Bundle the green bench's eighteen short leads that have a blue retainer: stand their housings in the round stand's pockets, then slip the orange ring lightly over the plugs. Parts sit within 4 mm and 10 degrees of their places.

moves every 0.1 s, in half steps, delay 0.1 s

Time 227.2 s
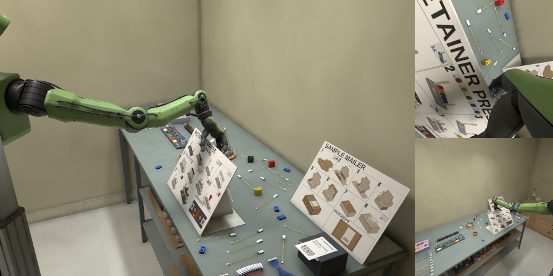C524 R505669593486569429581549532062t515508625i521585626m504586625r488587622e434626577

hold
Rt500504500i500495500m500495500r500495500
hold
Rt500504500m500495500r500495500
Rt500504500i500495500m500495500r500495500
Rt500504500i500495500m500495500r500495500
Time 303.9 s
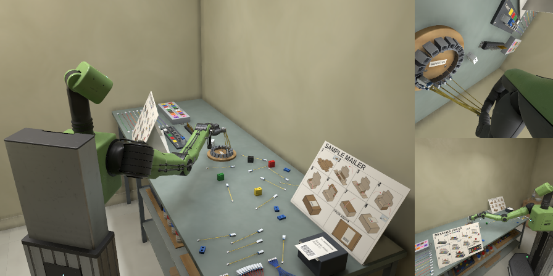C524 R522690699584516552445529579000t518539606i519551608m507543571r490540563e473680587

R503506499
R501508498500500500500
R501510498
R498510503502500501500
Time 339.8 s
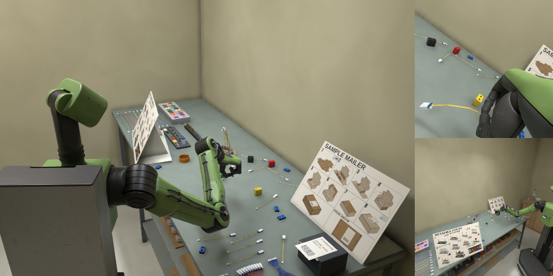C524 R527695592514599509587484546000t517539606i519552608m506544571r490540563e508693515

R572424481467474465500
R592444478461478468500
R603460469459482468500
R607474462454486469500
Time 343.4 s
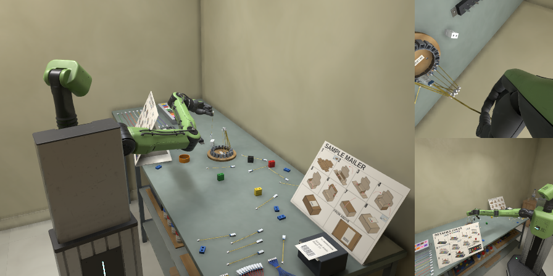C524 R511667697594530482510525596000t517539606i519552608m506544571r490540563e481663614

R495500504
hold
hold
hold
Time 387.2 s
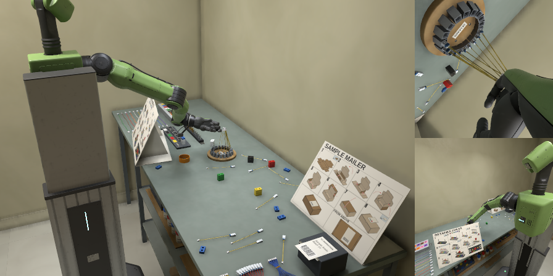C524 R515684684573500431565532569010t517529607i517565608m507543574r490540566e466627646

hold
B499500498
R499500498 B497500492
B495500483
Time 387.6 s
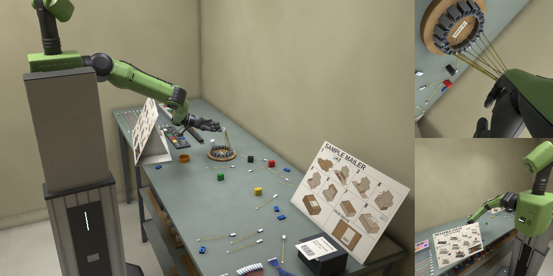C524 R516684684572500431565532569010t517529607i517565608m507543574r490540566e466627646

B492500473
B489500463
R502500495 B486501455
B484501447
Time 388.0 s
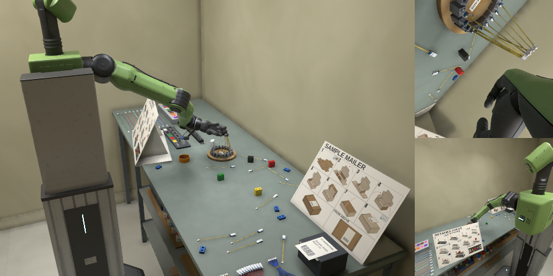C524 R525684666566500425571532563010t517529607i517565608m507543574r490540566e471627635

B482501441
B480501436
B478501430
B477502425
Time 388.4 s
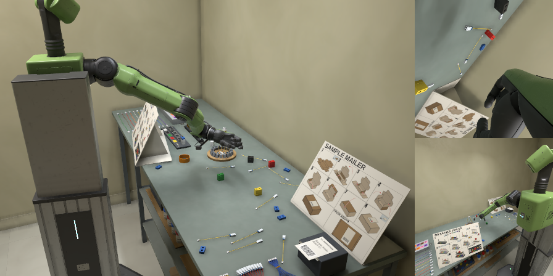C524 R537685634554500416580532551010t517529607i517565608m507543574r490540566e479627608

R500498497500502500500 B476502420
B475502419
R499498499500500500500 B475502419
B475502418
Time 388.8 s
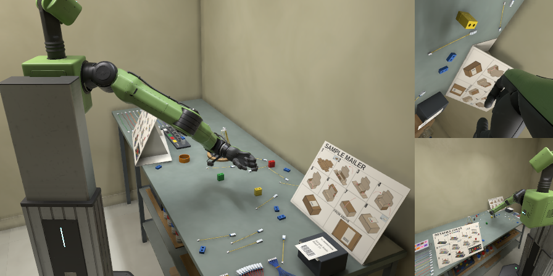C524 R545685575529500404591532527010t517529607i517565608m507543574r490540566e483627571

R497498500 B475502418
B475502420
B476502422
B477502427
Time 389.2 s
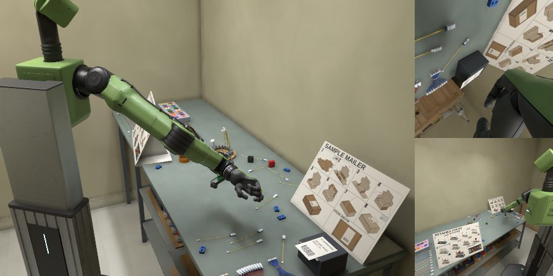C524 R539685521505500400595532505010t517529607i517565608m507543574r490540566e478627532

B479502431
B480502438
B482501444
B485501452
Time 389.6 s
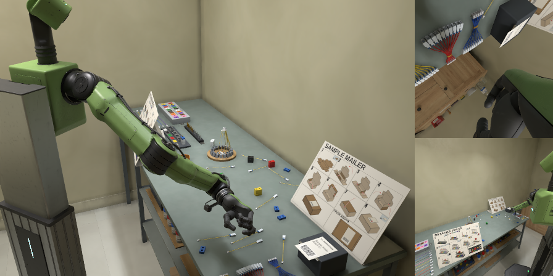C524 R524685478485500401594532486010t517529607i517565608m507543574r490540566e466627500

R501498504 B488501458
B490501466
B492501475
B495501484
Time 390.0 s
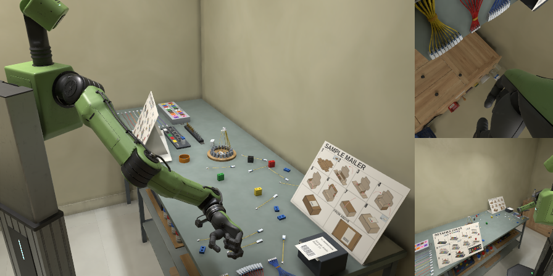C524 R512684456474500403591532475010t517529607i517565608m507543574r490540566e455627483

R501498504
hold
R501500504
hold
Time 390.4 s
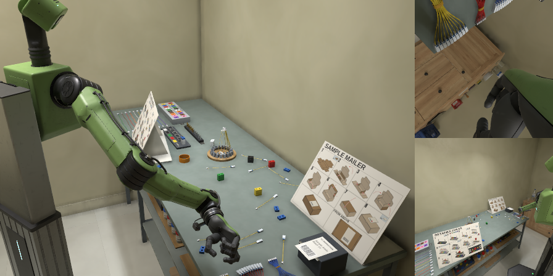C524 R510684453472500404591532474010t517529607i517565608m507543574r490540566e453627479

hold
hold
hold
hold
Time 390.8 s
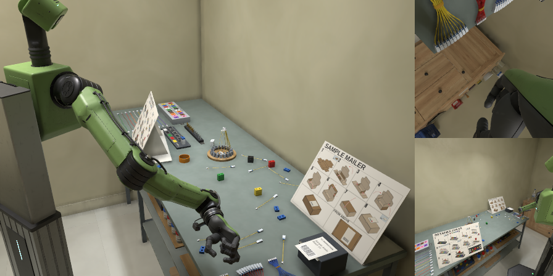C524 R509684453472500404591532473010t517529607i517565608m507543574r490540566e453627479

R494514517508502489500 B500500500
R486530532517506478500
R481542550526510469500
R479548564531512464500
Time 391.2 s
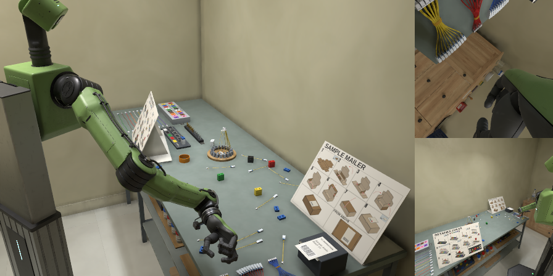C524 R507689457470511405593525473010t517529607i517565608m507543574r490540566e452629480

R478550574533514460500
R478548576536516458500
R480546578536518458500
R479542580535520460500
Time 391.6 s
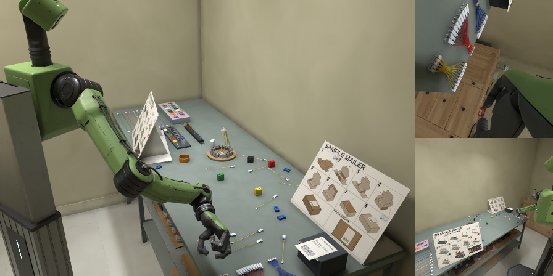C524 R504699471468540414595507468010t517529607i517565608m507543574r490540566e449635482

R481536584535522462500
R483530584535524462500
R485526585535524462500
R485522587535526462500
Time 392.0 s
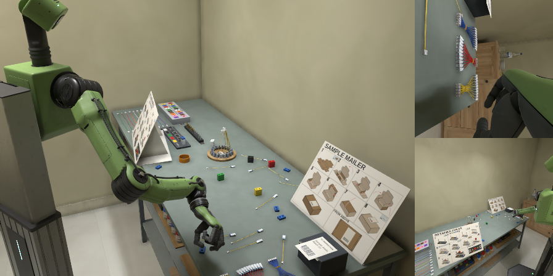C524 R499709492473572436586489450010t517529607i517565608m507543574r490540566e445642486

R485516587535528464500
R487512587535528466500
R489506585535528466500
R487502581532528468500
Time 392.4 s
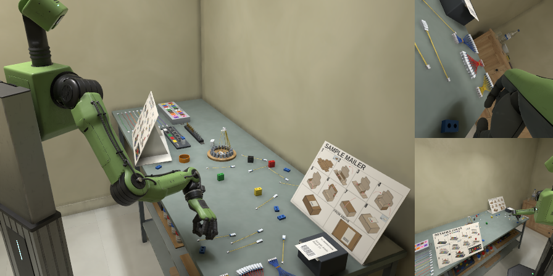C524 R497713511484591461570483431010t517529607i517565608m507543574r490540566e443649492

R489500569527526475500
R491500553520520483500
R496500532513510490500
hold
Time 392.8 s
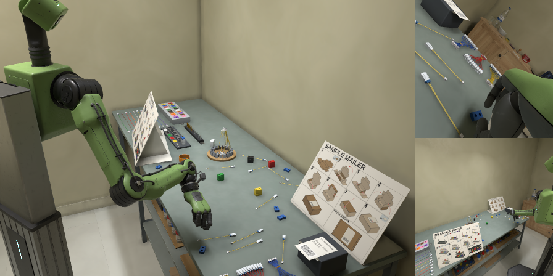C524 R495713525495598481555487417010t517529607i517565608m507543574r490540566e440653497

R500500500
hold
R500504500500502500500
R504528503506504497500
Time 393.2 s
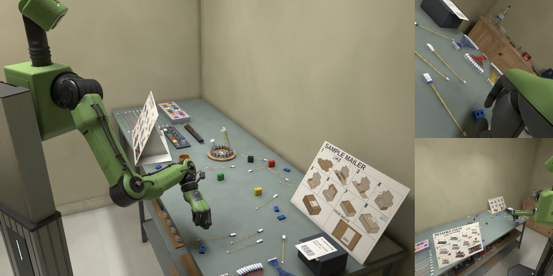C524 R495713526496598482554487417010t517529607i517565608m507543574r490540566e440654497

R506552503513508496500
R506562501512508498500
R502558500510504499500
R500544500508502501500
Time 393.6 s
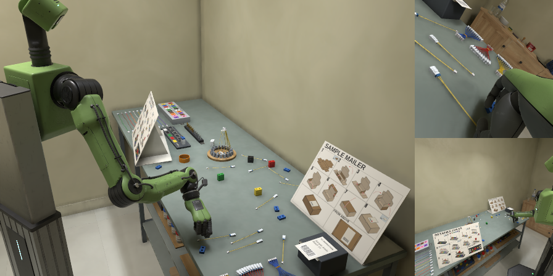C524 R496724526497599489550492414010t517529607i517565608m507543574r490540566e438656499

R498530500
R500518500502502500500
R500514500502500500500
R500508502
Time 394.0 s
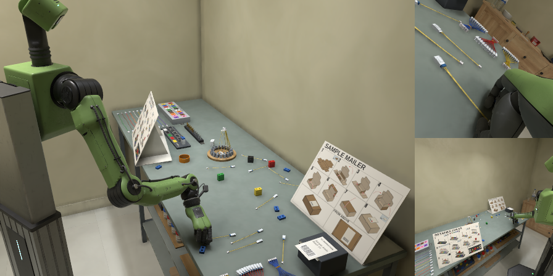C524 R496730526496600493549495413010t517529606i517565608m507543574r490540566e437658502

hold
Rt501498501
hold
Rt501503501i501496500
R502502500
R502500500i500496501
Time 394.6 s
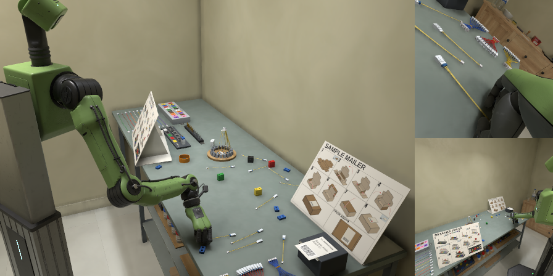C524 R496730527496600493549496413009t517530605i518565607m507543574r490540566e437658502

R502500498t500503501i500496501
Ri500496500
Rt500502500i500495500
Rt500502500i500495500
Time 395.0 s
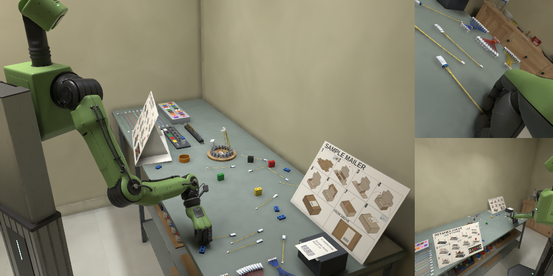C524 R497730527496600493549496413003t517534606i518560608m507543574r490540566e437658502

Rt500502500i500495500
R500500498t500502500i500495500
Rt500503500i500496500
hold
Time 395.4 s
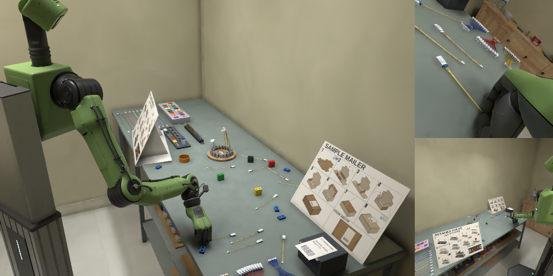C524 R497730527496600493549496413000t517536606i519554608m507543574r490540566e437658502

Rt500503500i500498500
Rt500504500
hold
Rt500500499
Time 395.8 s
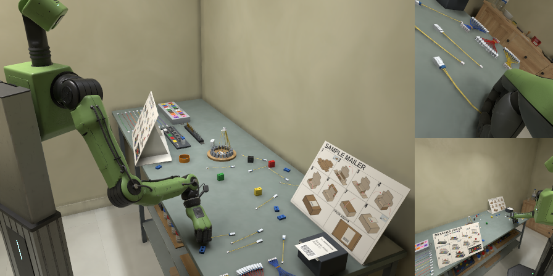C524 R497730527496600493549496413000t517539607i519552608m507543574r490540566e437658502

Rt501500499m500500499r500500499
Rm500500498r500500498
R500500500t500502499i500498499
R500494500498500500500t500502499m500500498r500500498
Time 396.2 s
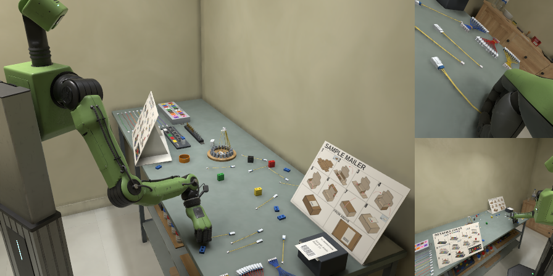C524 R497730527496600493549496413000t517539606i519552608m507543573r490540565e437658502

R500486500
R500480500
R500478500498498498500
R500470500496498497500
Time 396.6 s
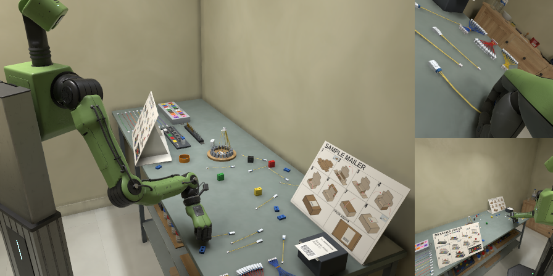C524 R497727527497600492549494413000t517539606i519551608m507543571r490540563e437657501

R500458502494498497500
R500444502492498497500
R502430502490498497500
R507414505489492494500
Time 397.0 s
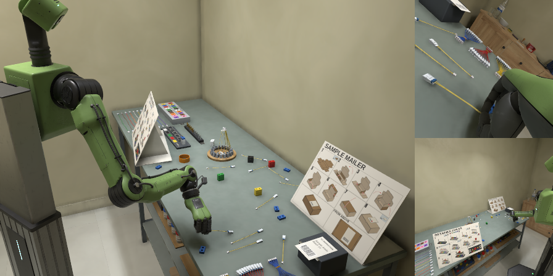C524 R497719527499599488550490414000t517539606i519551608m507543571r490540563e439655498

R517404506486484496500
R541404511484472502500
R564408517481462506500
R575408512477456509500
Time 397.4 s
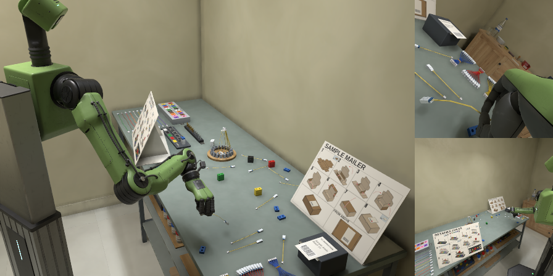C524 R501699528503598478560481422000t517539606i519551608m507543571r490540563e446649495

R572410501470456510500
R570414489466460510500
R569420481464462509500
R570428475462464509500
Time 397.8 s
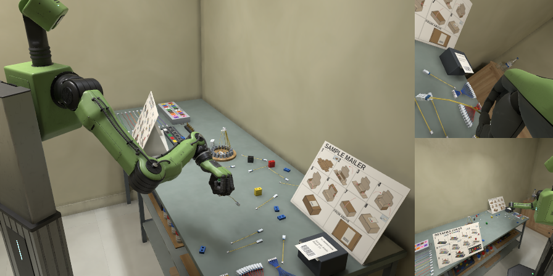C524 R515682529505593463580474446000t517539606i519551608m507543571r490540563e457638495

R572434471462466509500
R579438468462466511500
R585440469462466511500
R589440467462466511500
